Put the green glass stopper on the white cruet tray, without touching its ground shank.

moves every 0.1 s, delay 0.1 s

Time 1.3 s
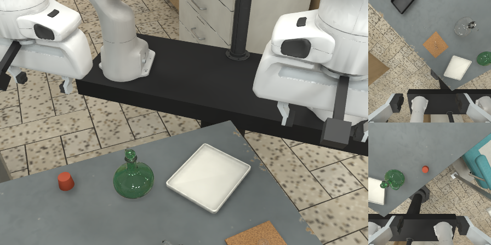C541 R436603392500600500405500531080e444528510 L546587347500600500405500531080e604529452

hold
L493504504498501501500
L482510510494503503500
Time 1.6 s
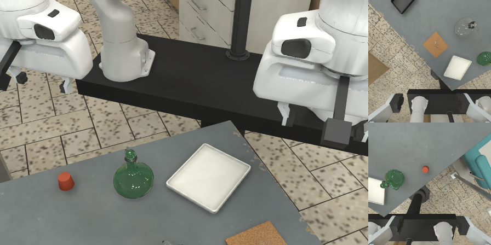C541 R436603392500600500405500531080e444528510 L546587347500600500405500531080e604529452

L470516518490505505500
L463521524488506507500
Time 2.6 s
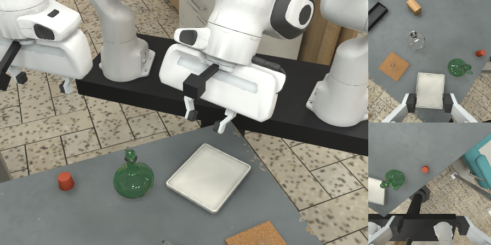C541 R436603392500600500405500531080e444528510 L508609372473588461414496551040e603527465

L467519519489506506500
L469519516491506506500
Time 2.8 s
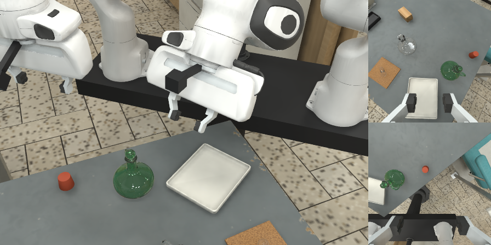C541 R436603392500600500405500531080e444528510 L498614378466581453417497556040e601527462

L471519512492505506500
L472520511492505506500
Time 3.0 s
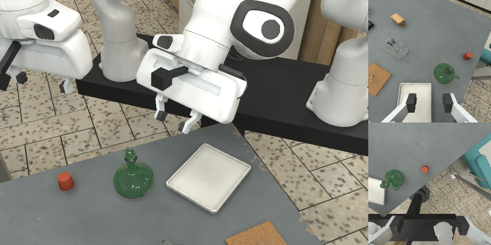C541 R436603392500600500405500531080e444528510 L492618382461576449419498559040e598529458

L473520508492505505500
L475520505492505504500
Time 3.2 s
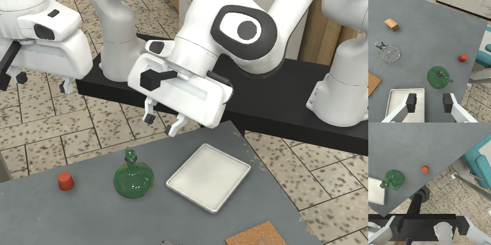C541 R436603392500600500405500531080e444528510 L485622384456571445421498562040e593531455

L480515502494504504500
L488509501497502502500
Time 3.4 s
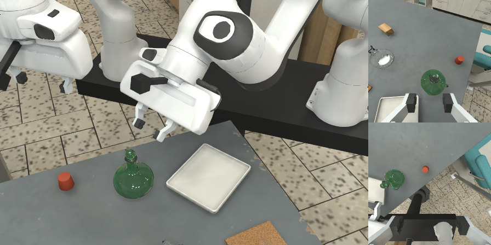C541 R436603392500600500405500531080e444528510 L481625385453567443423500564040e588534452

L495503500499501501500
hold
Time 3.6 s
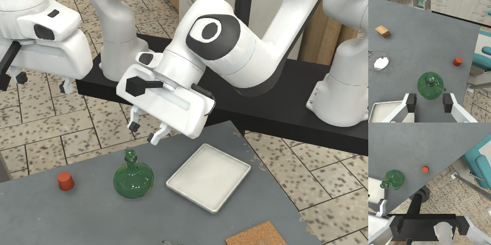C541 R436603392500600500405500531080e444528510 L478627385451565442424500565040e586536450

L500501499
hold
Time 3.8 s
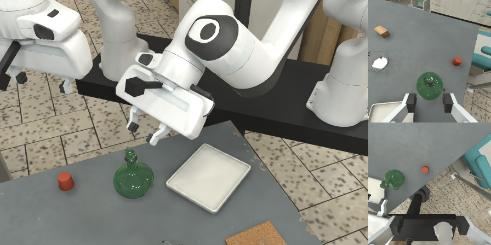C541 R436603392500600500405500531080e444528510 L478628385450564442424500565040e585536450

hold
hold
L495505494
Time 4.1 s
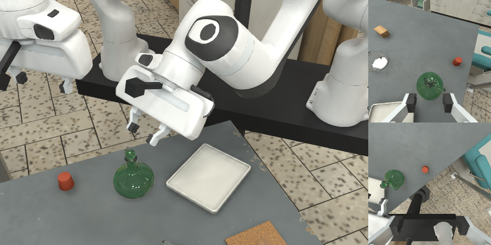C541 R436603392500600500405500531080e444528510 L478628385450565442424500565040e585536450

L490511489
L488516487
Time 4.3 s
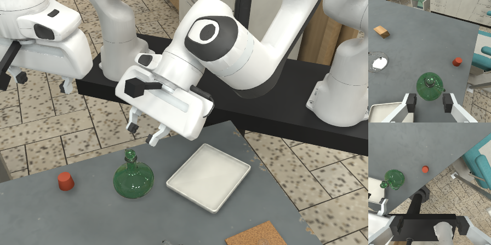C541 R436603392500600500405500531080e444528510 L477628384450564442424500565040e584537449

L489513488499500500500
L492509491
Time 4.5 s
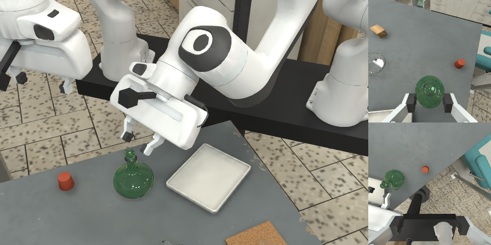C541 R436603392500600500405500531080e444528510 L475632381450565442424500565040e582540446

L496506494
hold
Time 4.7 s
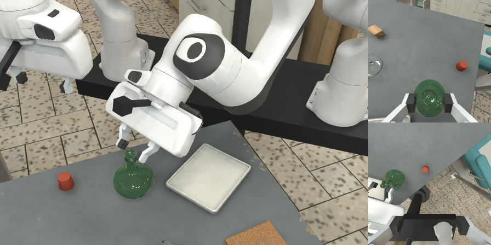C541 R436603392500600500405500531080e444528510 L473634379450565442424500565040e580542444

L499500499
hold
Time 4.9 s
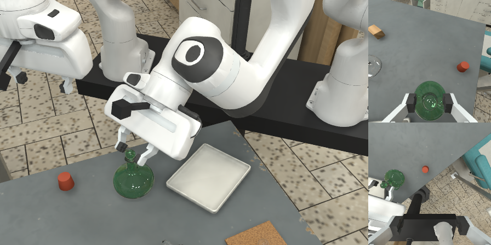C541 R436603392500600500405500531080e444528510 L472635378450564442424500565040e579542443

L500500500500500500460
hold
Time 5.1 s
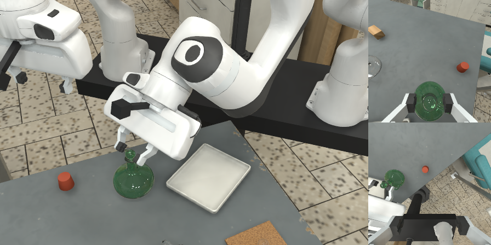C541 R436603392500600500405500531080e444528510 L472634378450564442424500565040e579543443

hold
hold
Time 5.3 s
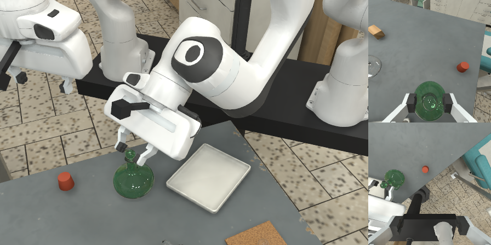C541 R436603392500600500405500531080e444528510 L472635378450564442424500565039e579543443

hold
hold
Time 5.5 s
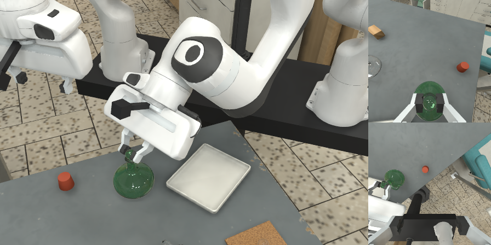C541 R436603392500600500405500531080e444528510 L472635378450564442424500565019e579543443

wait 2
L500495500
L500489500
L500482500
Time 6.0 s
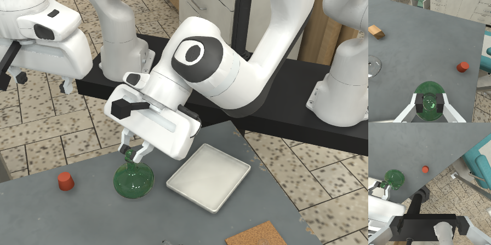C541 R436603392500600500405500531080e444528510 L472635378450564442424500565018e579542443

L500479500
L500482500
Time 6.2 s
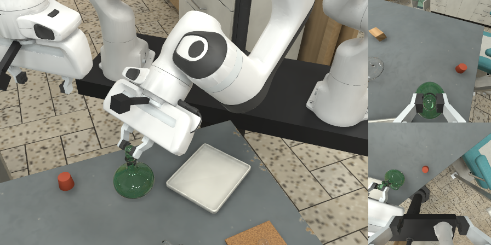C541 R436603392500600500405500531080e444528510 L472630378450564442424500565018e581541444

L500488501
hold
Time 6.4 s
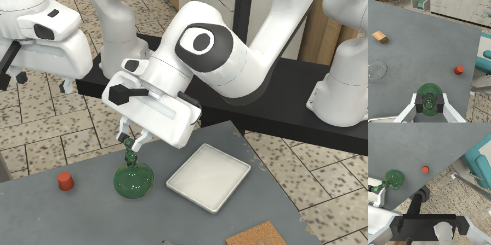C541 R436603392500600500405500531080e444528510 L472626378450564442424500565018e582539446

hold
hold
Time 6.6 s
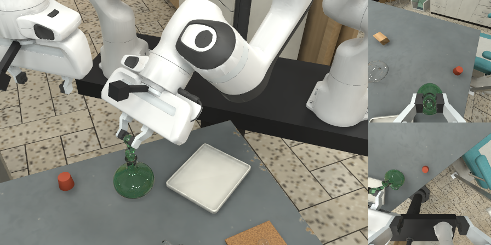C541 R436603392500600500405500531080e444528510 L472625378450564442424500565018e583539446

hold
L507499501503501497500
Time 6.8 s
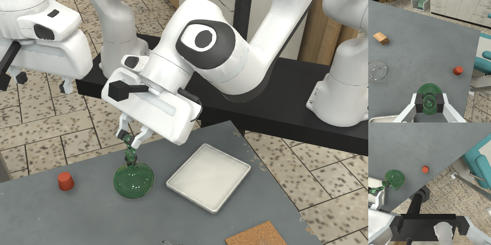C541 R436603392500600500405500531080e444528510 L472625378450564442424500565018e583539446

L514498502506502493500
L520498502508503491500
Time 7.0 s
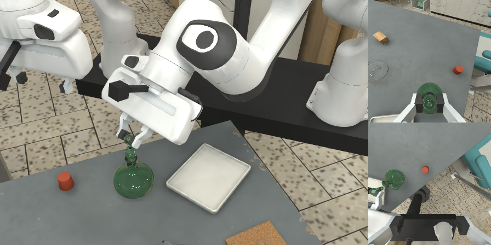C541 R436603392500600500405500531080e444528510 L473625379451566443424501566018e583538447

R500500500 L522502503510503490500
L525505502510502489500
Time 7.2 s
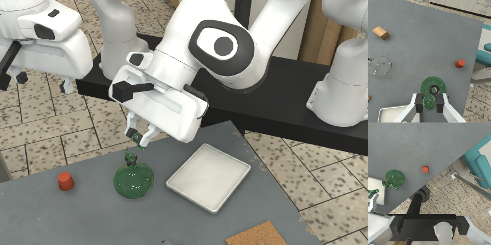C541 R436603392500600500405500531080e444528510 L477624379455573449426502568018e587536447

L526507503511502488500
L527510504512503487500
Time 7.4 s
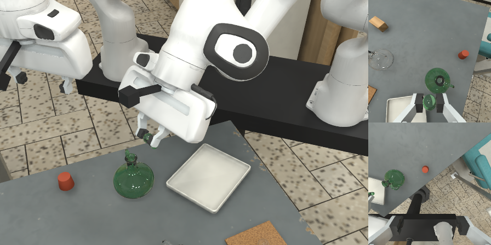C541 R436603392500600500405500531080e444528510 L483625379460580455428502569018e591535448

L526512504512504486500
L525515504512503486500
